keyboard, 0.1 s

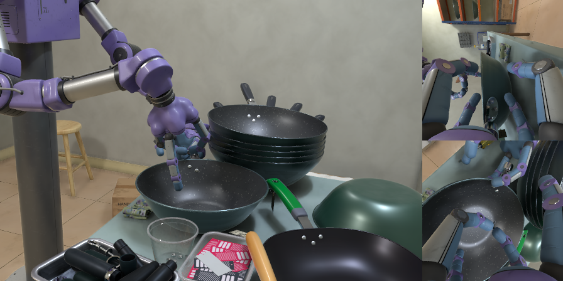R -41 359 1063, 35 86 37, 92 -25 -29, 4, tips 0 -11 163, 122 0 174, 0 13 163, -121 0 174. L -91 440 1179, -24 14 -96, -66 70 27, 87, tips 0 54 179, 53 0 178, 0 -53 178, -53 0 178. Camera 521, 2 29 96, 100 -5 0

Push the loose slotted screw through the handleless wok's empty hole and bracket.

R> d6 f6 w7 i1 q3 x4
